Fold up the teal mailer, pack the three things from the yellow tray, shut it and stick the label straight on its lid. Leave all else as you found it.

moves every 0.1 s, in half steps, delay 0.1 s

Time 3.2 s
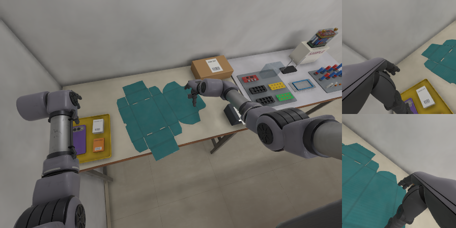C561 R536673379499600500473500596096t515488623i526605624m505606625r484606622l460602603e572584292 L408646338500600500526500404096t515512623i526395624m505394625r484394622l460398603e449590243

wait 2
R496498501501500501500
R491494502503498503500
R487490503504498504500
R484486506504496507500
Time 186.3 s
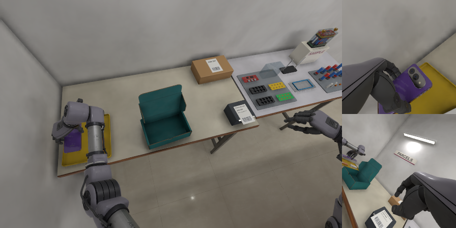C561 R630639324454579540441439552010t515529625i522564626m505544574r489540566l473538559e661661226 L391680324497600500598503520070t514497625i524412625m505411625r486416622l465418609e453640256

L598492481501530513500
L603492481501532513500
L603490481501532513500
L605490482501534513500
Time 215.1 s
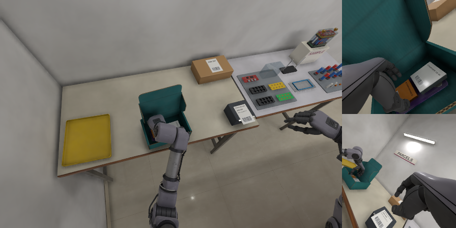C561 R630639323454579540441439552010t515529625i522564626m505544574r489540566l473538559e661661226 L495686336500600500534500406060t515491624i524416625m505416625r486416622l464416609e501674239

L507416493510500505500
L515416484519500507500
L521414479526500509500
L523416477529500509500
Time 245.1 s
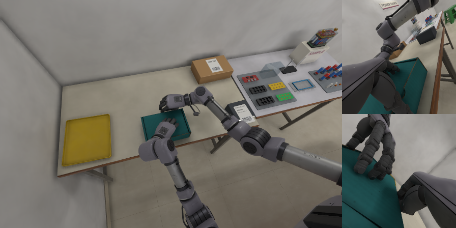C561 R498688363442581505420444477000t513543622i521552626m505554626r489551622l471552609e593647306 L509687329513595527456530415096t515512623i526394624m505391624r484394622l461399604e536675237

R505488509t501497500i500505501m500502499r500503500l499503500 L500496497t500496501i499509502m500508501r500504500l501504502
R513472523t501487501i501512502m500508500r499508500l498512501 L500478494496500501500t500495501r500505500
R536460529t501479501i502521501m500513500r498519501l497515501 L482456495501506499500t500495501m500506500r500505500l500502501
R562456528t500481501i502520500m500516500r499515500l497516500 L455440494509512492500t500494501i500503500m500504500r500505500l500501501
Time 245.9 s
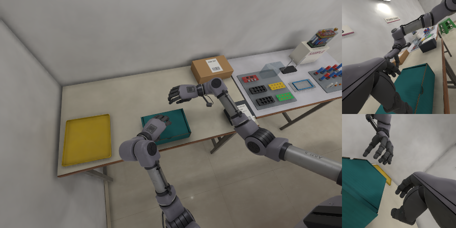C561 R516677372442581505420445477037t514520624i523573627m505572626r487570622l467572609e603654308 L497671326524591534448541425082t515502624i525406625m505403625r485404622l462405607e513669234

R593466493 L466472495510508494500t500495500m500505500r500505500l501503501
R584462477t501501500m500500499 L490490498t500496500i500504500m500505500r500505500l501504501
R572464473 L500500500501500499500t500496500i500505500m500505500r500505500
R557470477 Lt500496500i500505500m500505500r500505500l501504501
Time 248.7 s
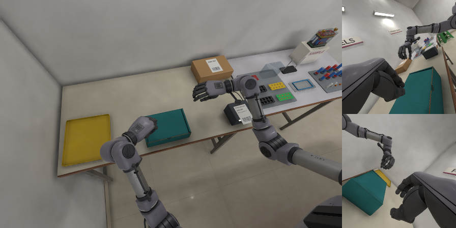C561 R544664368442581505420444477037t515521624i523573626m505573625r487573621l466573609e624666306 L489665325531586539446550432000t515463625i521449626m505448626r489448622l470446610e502664231

Lt501492497i500504498m500503498 B474526500
Lt502482492i499511496m500505497 B469531501
Lt502485493i499510496 B471529501
R501498504 Lt501494498i500505499m500502500 B478522500
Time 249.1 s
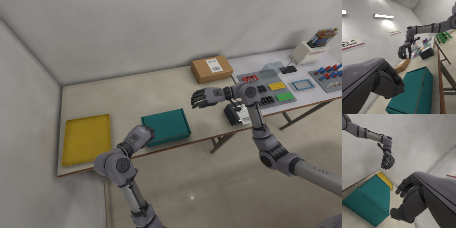C561 R540665354442581504420444477037t515521624i523573626m505573625r487573621l466573609e621666293 L485665312531587539446550432000t515458624i521449625m505450625r489449622l471448609e499664218

Lt501499499i500502499m500501500 B490509500
hold
hold
hold
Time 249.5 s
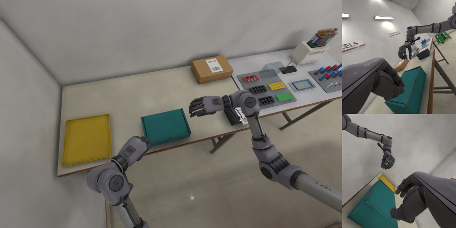C561 R538665346442581504420444477037t515521624i523573626m505573625r487573621l466573609e618666285 L483665304531586539446550432000t515459624i521449625m505450625r489449622l471448609e497664209

hold
hold
hold
hold
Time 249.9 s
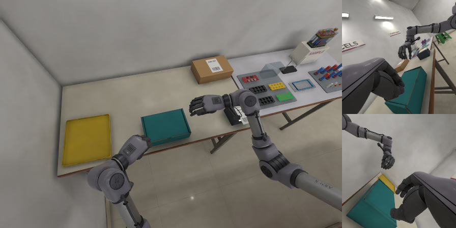C561 R539664346442581504420444477037t515521624i523573626m505573625r487573621l466573609e619666285 L484665304531586539446550432000t515459624i521449625m505450625r489449622l471448609e497664210

hold
R526500493500514503500
R552498489500528506500
R566500484499534508500
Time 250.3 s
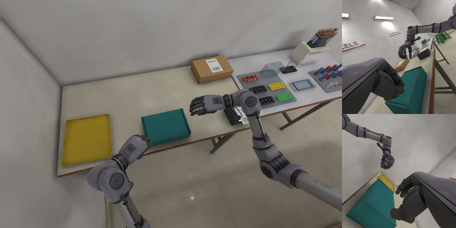C561 R540664347442581507420444480037t515521624i523573626m505573625r487573621l466573609e621668284 L483664305531586540446550432000t515459624i521449625m505450625r489449622l471448609e497664210

R566498484501534510500
R565498486501534510500
R563498487499534508500
R565498486501534507500 Lt501496500i500503500
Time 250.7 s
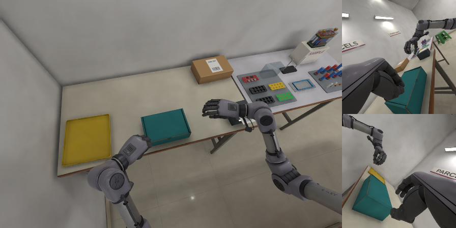C561 R555663344440577522421438501037t515521624i523573626m505573625r487573621l466573609e637677272 L483664304531586539446550432000t515459624i521449625m505450625r489449622l471448609e497664210

R565498486501534507500
R562498485499534508500 Lt501496499i500503499
R562498485501534510500
R563498487502536509500 Lt501497499
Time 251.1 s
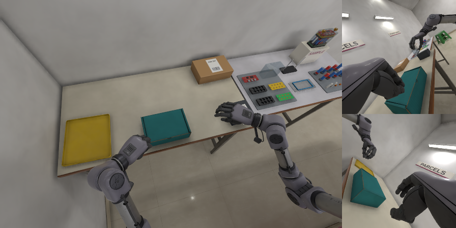C561 R569663341444574537428434521037t515521624i523573626m505573625r487573621l466573609e651680258 L484665304531586539446550432000t515459624i521449626m505450625r489449622l471448609e497664210

R563500487501536507500 Lt501496499
R562498485499536508500
R562498485499534508500
R562500488501534507500 Lt500497499
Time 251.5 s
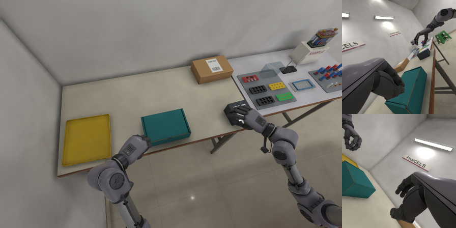C561 R584662339451570552441429539037t515521624i523573626m505573625r487573621l466573609e659681243 L484664304531586539446550432000t515459624i521449626m505450625r489449622l471448609e497664210

R563500490501536507500
R563500490499538508500
R562500488499536508500
R563500487501536507500
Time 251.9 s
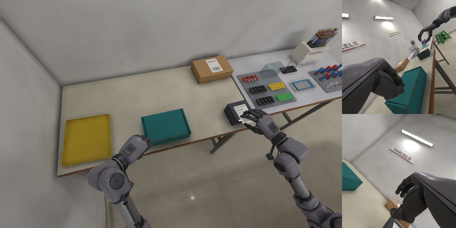C561 R598661337461567564458426552037t515521624i523573626m505573625r487573621l466573609e663680230 L484665304531586539446550432000t514459624i521449626m505450625r489449622l471448609e497664210

R563500490500536506500
R556502491500534506500
R550502493500530506500 Lt501496499
R529502496501518504500
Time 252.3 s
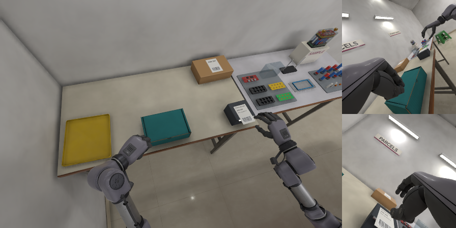C561 R612660334475565572477424561037t515521624i523573626m505573625r487573621l466573609e670677221 L484665304531586539446550432000t514459624i521449626m505450625r489449622l471448609e497664210

R511500501
hold
hold
hold
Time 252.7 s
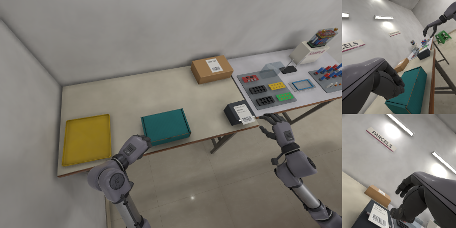C561 R616660334480564574483423562037t515521624i523573626m505573625r487573621l466573609e675675221 L483664304531586539446550432000t515459624i521449626m505450625r489449622l471448609e497664210

hold
R501528504500498500500
R504556507500496500500
R506576510500494500500
R505582514500494500500
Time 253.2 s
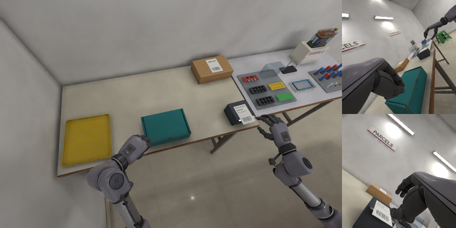C561 R616666335479564574482423562037t515521624i523573626m505573625r487573621l466573609e681672223 L483664304531586539446550432000t515459624i521449626m505450625r489449622l471448609e497664210

R497570527 Lt500497499
R491550538499498501500
R488528538
R491512532
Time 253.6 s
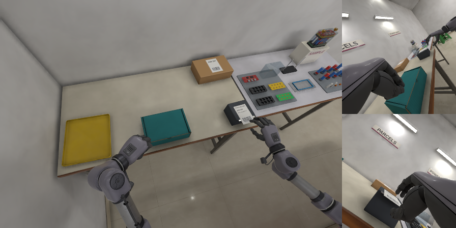C561 R616681340477564573480423561037t515521624i523573626m505573625r487573621l466573609e685670230 L484665304531586539446550432000t514459624i521449626m505450625r489449622l471448609e497664210

R493504525
R493500522
hold
R498500504
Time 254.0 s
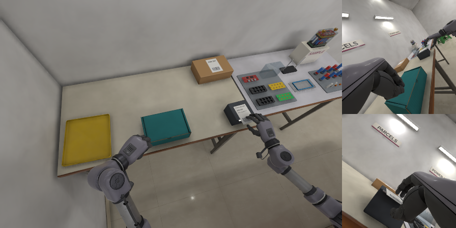C561 R614683346477564573480423561037t515521624i523573626m505573625r487573621l466573609e681673234 L484665304531586539446550432000t514459624i521449626m505450625r489449622l471448609e497664210

hold
hold
Rt500502500i500497499m500499500r500499500l500498500
Rt500505500i499494499m500496500r500495500l501495500
Rl501495500
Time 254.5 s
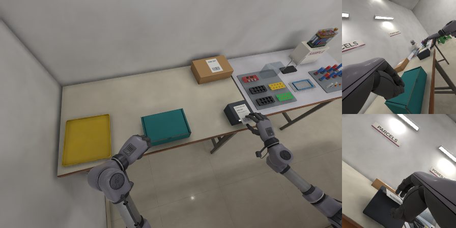C561 R613683347477564573481423561036t515521624i523572625m505573625r487573621l467573609e680673234 L484665304531586539446550432000t514459624i521449626m505450625r489449622l471448609e497664210

Rt500504500i500496500m500496500r500495500l501495500
Rt500504500i500497500m500496500r500495500l501495500 Lt501496499
Rt500504500i500497500m500496500r500496500l501495500
Rt500504500i500497500m500496500r500495500l501495500
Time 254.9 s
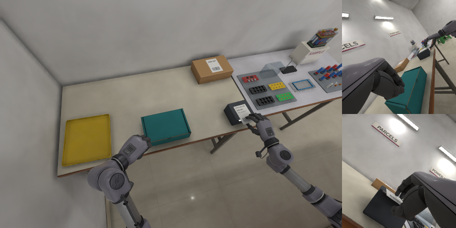C561 R613683347477564573481423561025t515527624i522566625m505568625r487566621l468566609e680673234 L484665304531586539446550432000t514459624i521449626m505450625r489449622l471448609e497664210

Rt500504500i500497500m500496500r500495500l501495500
Rt500504500i500497500m500496500r500495500l501495500
Rt500504500i500497500m500496500r500495500l501495500
Rt500504500i500497500m500496500r500495500l501495500 Lt501497499
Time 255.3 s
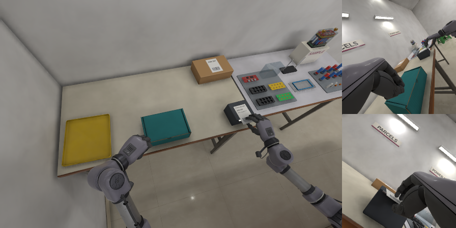C561 R613683347477564573481423561015t515532624i522562625m505562625r488560621l469560609e680673234 L484665304531586539446550432000t515459624i521449626m505450625r489449622l471448609e497664210

Rt500504500i500497500m500496500r500495500l501495500
Rt500504500i500496500m500495500r500495500l501495500
Rt500504500i500496500m500495500r500495500
Rt500505500i500496500m500501500
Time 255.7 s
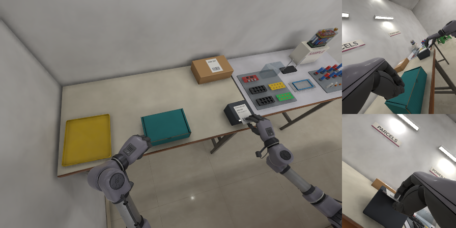C561 R613683347477564573481423561007t515536625i521558625m505558625r489554622l471554609e680673234 L484665304531586539446550432000t515459624i521449626m505450625r489449622l471448609e497664210

Rt500501499i500496500m500501499r500500499
Rt500504499i500500499m500498499r500498499
Rt501510497i500497499m500496499r500497499
R500498500r500499499
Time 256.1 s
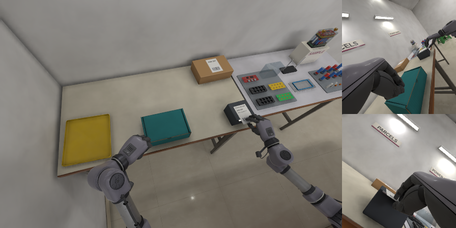C561 R613683347477564573480423561006t515536625i521556625m505558625r489554622l471552609e680673234 L484665304531586539446550432000t515459624i521449626m505450625r489449622l471448609e497664210

R502484496i500497499m500496499r500498499
R503468492i500496499r500497499
R505452482t500506498i500495498m500496499r500497499
R509444471i500494498m500496498r500499500
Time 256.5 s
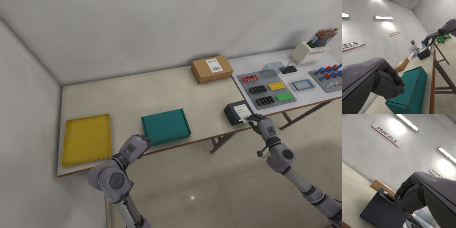C561 R614679346477564573480423561000t516542623i521555625m505555625r489552621l471552609e680673234 L483664305531586540446550432000t515459624i521449626m505450625r489449622l471448609e497664210

R509440474t500506498i499494498m500496498
R507436478t501508497m500496498
R507438478t501509497i499493497m500496498r500499500
R507442475t501510496m500495498
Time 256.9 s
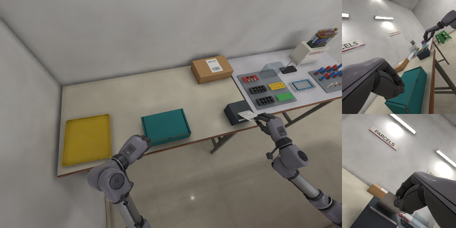C561 R616666341476564573480423561000t515543623i521554625m505554625r489551621l471552609e683672230 L484664304531586539446550432000t515459624i521449626m505450625r489449622l471448609e497664210

R507446475t501511496i499492497
R506452479t501512496r500498499 Li500502499
R504472489t501513495i499491496m500495497
Rt502514494i499490496m500494497l500499500
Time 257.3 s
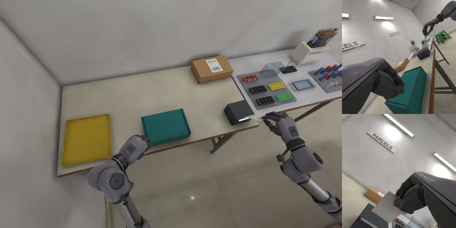C561 R617654335477564573480424561000t515543623i521554625m505554625r489550621l471552609e686670231 L484665304531586539446550432000t515459624i521449626m505450625r489449622l471448609e497664210

Rt502515494m500493497
Rt502516494i499489496
R500500500
hold
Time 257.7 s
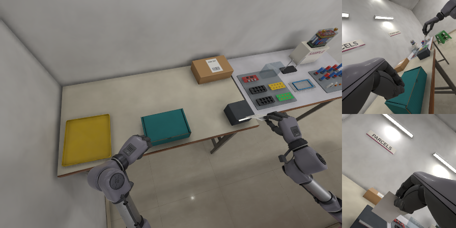C561 R617653335477564573481423561000t515543623i521554625m505554625r489549620l471551609e687669231 L484665304531586539446550432000t515459624i521448625m505450625r489449622l471448609e497664210

hold
R501500501
Li500503499
hold
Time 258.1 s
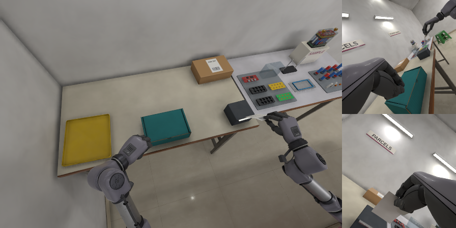C561 R617653335477564573481423561000t515543624i521554625m505554625r489549620l471551609e687669231 L483665304531586539446550432000t515459624i521448625m505450625r489449622l471448609e497664210

hold
hold
R473500503500488500500 L492504521500504503500
R446502505500478500500 L480508544497510505500
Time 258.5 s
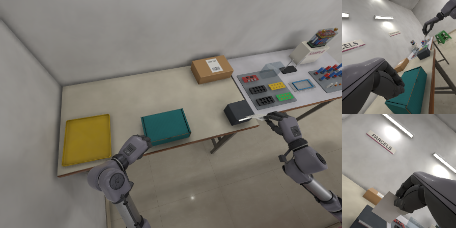C561 R617653335477564573481423561000t515543624i521554625m505554625r489549620l471551609e688669231 L484665304531586539446550432000t515459624i521449625m505450625r489449622l471448609e497664210

R424500508501472501500 L469508562497512508500
R416500508501466501500 L466508570496514511500
R417500506500464500500 L472512571495516510500
R422500505500466500500 L475510568495514510500
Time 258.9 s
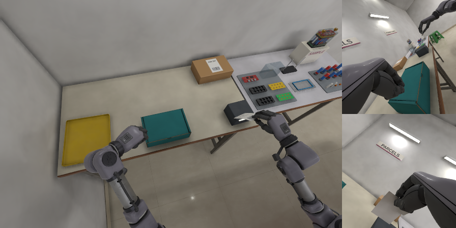C561 R602653336462564567469423556000t515543624i521554625m505554625r489549620l471551609e665680229 L478667316530589535438546436000t515459624i521449625m505450625r489449622l471448609e496653226

R426500504500470500500 L478508554497510508500
R435502504499472501500t502515494i499489495m500492496 L482508537498506507500
R440504505499474501500 L487508525497504505500
R433502506500470500500 L496504514
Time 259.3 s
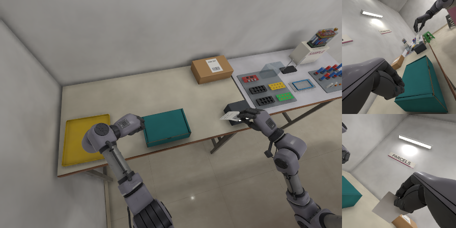C561 R585653337448563557458423547000t515543624i521554625m505554625r489549620l471551609e652683236 L473669328528591530430541441000t515459624i521449625m505450625r489449622l471448609e493631241

R420502509500466500500
R416504508500466500500 L500504500500500500500t501496499
R413504507500464500500
R414504509499464501500
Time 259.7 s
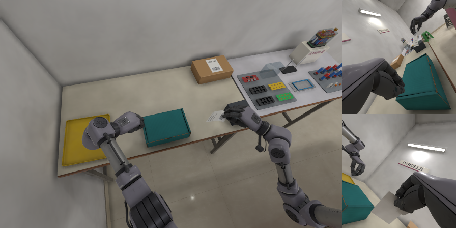C561 R568654338436563544448422535000t515543624i521553625m505553625r489549620l471551609e642683246 L472669330527592529429540442000t515459624i521449625m505450625r489449622l471448609e492622245

R416504510499464501500 Lt500497499
R416504510500464500500
R414504509500466500500
R413504510499466499500
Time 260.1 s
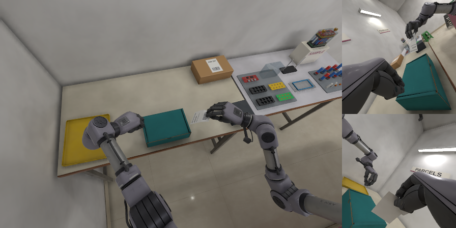C561 R549654338426562525441422520000t515543624i521553625m505553625r489549620l471551609e630681259 L472669330527592529429540442000t515459624i521448625m505450625r489449622l471448609e492622245

R413504510499464499500
R416504510500464500500 Lt501496499
R414504512500466500500
R413504513500466500500
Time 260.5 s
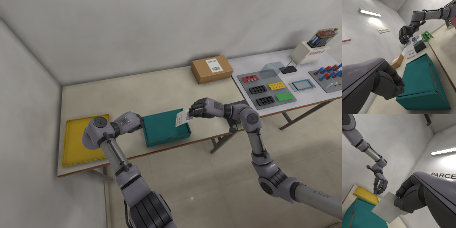C561 R529654339421562505439421504000t515543624i521553625m505553625r489549620l471551609e617673272 L472669330527592529429540442000t515459624i521449625m505450625r489449622l471448609e492622245

R414506512500466500500
R429506510499470499500
R443504508499476499500 Lt500497499
R469504504500488497500
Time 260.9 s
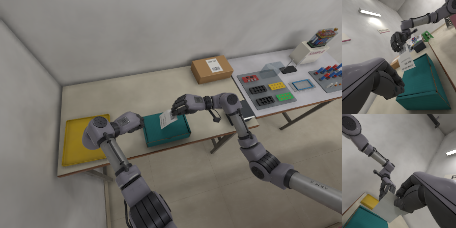C561 R510655340422561485440421489000t515543624i521553625m505553625r489549620l471551609e603659286 L472669330527592529429540442000t515459624i521448625m505450625r489449622l471448609e492622245

R491502502
hold
R503502500500500500500 Lt501496499
hold
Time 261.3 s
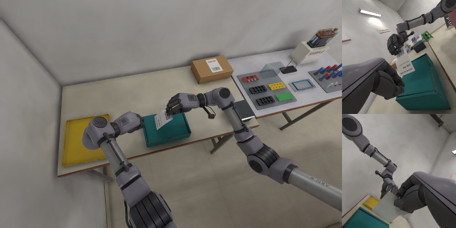C561 R506655341424562481440421485000t515543624i521553625m505553625r489549620l471551609e600654289 L472669330527592529429540442000t514459624i521449625m505450625r489449622l471448609e492622245

hold
R501520501t502514494m500492495
R501538501
R507542502 Lt501497498
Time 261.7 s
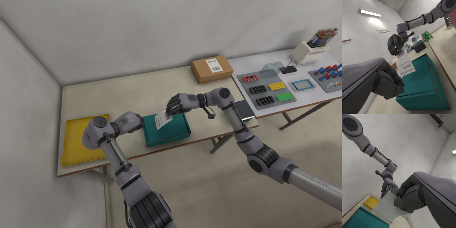C561 R506657341424562481440421485000t515543624i521553625m505553625r489549620l471551609e600654289 L472669330527592529429540442000t515459624i521448625m505450625r489449622l471448609e492622245

R514540504
R518538505
R521538506 Lt500497499
R522536507
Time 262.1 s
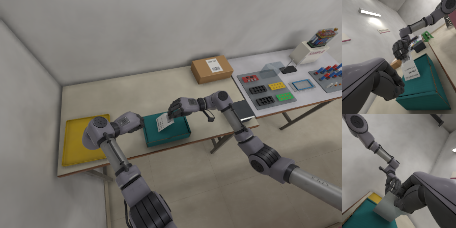C561 R509666342424561481440421485000t515543624i521553625m505553624r489549620l471551609e603656289 L472669330527592529429540442000t515459624i521449625m505450625r489449622l471448609e492622245

R521538506 L503500500499500501500
R517538504 L524506509490500509500t501496499i500503499
R515536502 L547510514481500517500
R511522504 L560512519478500520500
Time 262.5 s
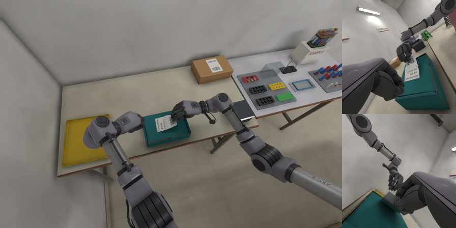C561 R513674343423561481440421485000t515543624i521553625m505553624r489549620l471551609e606657291 L474670330525593526428536440000t514459624i521449625m505450625r489449622l471448609e494625245

L561514521477498523500
L557520519479498521500
L554528516481500517500
R500500500 L539536511490500509500
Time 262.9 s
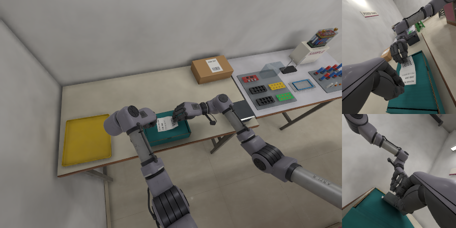C561 R515677343424562481440421485000t515543624i521553625m505553624r489549620l471551609e607657291 L486674334509599510425513435000t515459624i521449625m505450625r489449622l471448609e507631251

L522538507
L508534501
L503524500
L501514501
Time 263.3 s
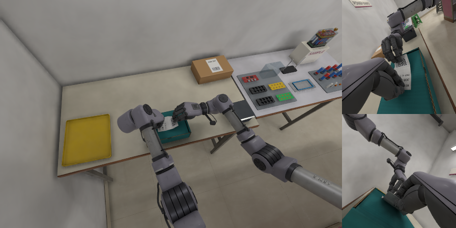C561 R515677343424562481440421485000t515543624i521553625m505553624r489549620l471551609e607657291 L492681335505600505424507435000t515459624i521449625m505450625r489449622l471448609e512632252

Lt501485494i499509496m500504498
Lt503473487i499516493m500507496
Lt504467482i499519491m500509496
Rt502510496i499491496m500494497 L501510499t504473485i499515492m500507496
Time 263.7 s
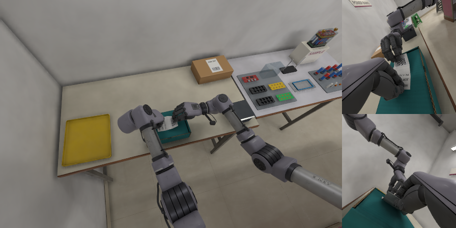C561 R514677343424562481440421485000t515543624i521553625m505553624r489549620l471551609e607657291 L492682336505600505424507435000t514457623i521450625m505452624r489449622l471448609e512632253

Rt501504499i500497499m500498499 Lt505473485i499518491r500504500l501504500
Rt500499500i500501500m500501500 Lt504477488i499516493m500506497
Rr500501500l500501500 Lt505476488i499515493r500499500l500499500
Rt500499500i500501500m500501500r500502500l500502500 Lt505474487
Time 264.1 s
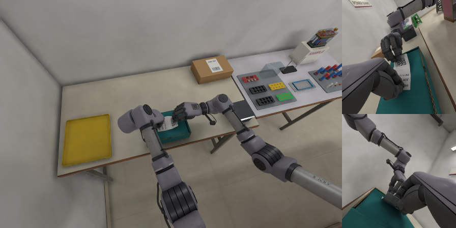C561 R514677343424562481440421485000t515542624i521554625m505554625r489549620l471551609e607657291 L492682336505600505424507435000t514456622i521450625m505451624r489452622l471451609e512632253

Rt500499500i500501500m500501500 Lt505473486i499516492m500507496
Rt500497500i500503500m500503500r500504500l499504500 Lt505472486i499517492
Rt500491500i501507500m500507500r499509500l498507500 Lt506471485
Rt500486500i501510501m500510501r499511501l498511500 Lt505475488m500507497r500504500l501504500
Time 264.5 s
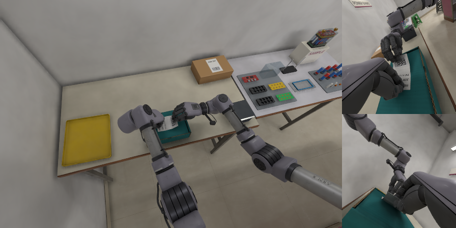C561 R514677343424562481440421485000t515540624i521555625m505555624r489551620l471553609e607657291 L492682336505600505424507435000t514455623i521450625m505451624r489449622l471448609e512632253

Rt500484500i501510501m500509501r499510501l498508500 Lt504481491i499515494m500506497
Rt500487499r499509501l499507500 Lt504481492i499512495m500505498r500499500l500499500
Rt500491500m500503500l499506500 Lt504480491i499512494m500505497
Rt500495500 Lt504478490i499513494
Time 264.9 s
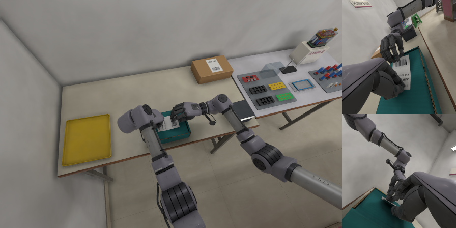C561 R514677343423561481440421485027t515524624i522567626m505566625r488564621l468564609e606657291 L492682336505600505424507435000t514456623i521450625m505451625r489452622l471451609e512632253

R511500504 Lt504477489i499514493m500506497
R517500504t500499500 Lm500506497
R521500506t500501500 Lt505476488i499516493
R524498506t500504501 Li499517492m500507496
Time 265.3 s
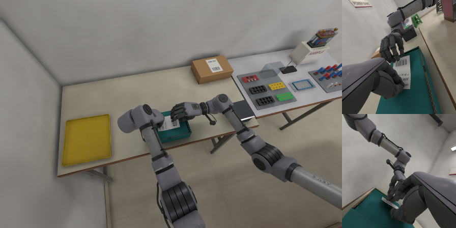C561 R515677343423561481441421485032t515520624i522567626m505567625r487568622l467568609e607657291 L492682336505600505424508435000t514455623i521449625m505450625r489449622l471448609e512632253

R524494506t500505501 Lt505475487
R531492508t500505500 Lt505474486i499518492m500508496
R538492509500498494500 Lt504481491i499514494m500506497
R542494508502498487500 Lt502490495i499508497m500503499
